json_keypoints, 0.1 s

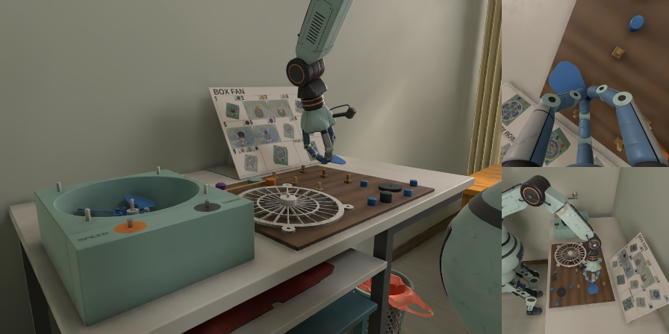R 537 -288 70, -2 -34 -94, 2 94 -35, 6, tips 0 -7 146, 11 5 146, -12 6 147. Base. Camera -65 481 255, 75 -62 -22, -64 -77 -2
{"arm": {"points": [539.0, -247.0, 182.5, 536.8, -300.5, 74.4, 537.3, -276.2, 65.5], "thumb": [0.0, -7.0, 145.7], "index": [11.3, 5.2, 145.8], "middle": [-12.2, 5.6, 146.9]}, "base": [0.0, 0.0, 0.000]}

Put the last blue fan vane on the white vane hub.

{"arm": {"points": [539.0, -247.0, 192.5, 536.9, -297.8, 83.4, 537.3, -279.0, 76.5], "thumb": [0.0, -0.6, 142.4], "index": [-0.7, 0.9, 139.6], "middle": [2.1, -0.5, 139.6]}}
